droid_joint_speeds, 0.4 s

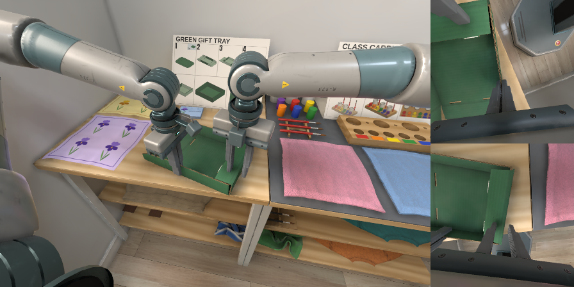R joints 105 6 -92 108 -76 85 -74, 458 83 61, -1 0 -100, -10 -99 0, 32. L joints 127 51 -126 137 -80 70 161, 426 255 23, 2 -1 -100, -99 10 -2, 2. Torso joints 499. Base. Head 20 42. Camera 133 30 450, 70 25 -67, 34 -94 0

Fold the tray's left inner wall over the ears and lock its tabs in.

[0.03, 0.00, 0.03, -0.02, 0.03, 0.02, -0.01, 0.75, 0.00, 0.00, 0.00, 0.00, 0.00, 0.00, 0.00, 1.00, 0.000, 0.000, 0.000, 0.000, 0.00, 0.00]
